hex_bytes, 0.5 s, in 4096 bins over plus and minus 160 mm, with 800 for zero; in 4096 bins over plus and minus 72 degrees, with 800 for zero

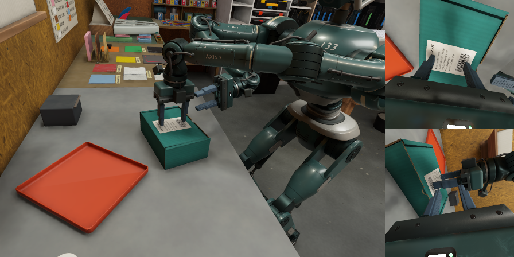R 49 320 657, -85 18 -49, -17 -98 -7, 40. L -31 367 611, -1 100 -1, 88 1 48, 65. Base. Camera 460, 5 54 84, 100 -9 0

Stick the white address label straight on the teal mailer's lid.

800800800800800800A2A80381091A800800800685800800800
